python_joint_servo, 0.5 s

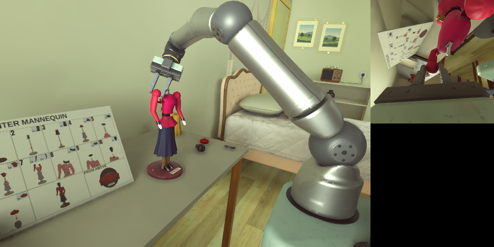R joints -17 44 -58 76 -116 -105 21, 596 -25 341, -5 61 -79, -87 -41 -26, 33. Torso joints 469. Base. Camera 74 651 487, 49 -82 -29, -85 -52 7
arm.servo_j([-0.302, 0.772, -1.013, 1.333, -2.026, -1.840, 0.370])
arm.gripper.move(0.033)
torso.move(0.469)
base.move(0.000, 0.000, 0.000)

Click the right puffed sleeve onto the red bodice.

arm.servo_j([-0.137, 0.764, -0.823, 1.271, -2.068, -1.864, 0.406])
arm.gripper.move(0.029)
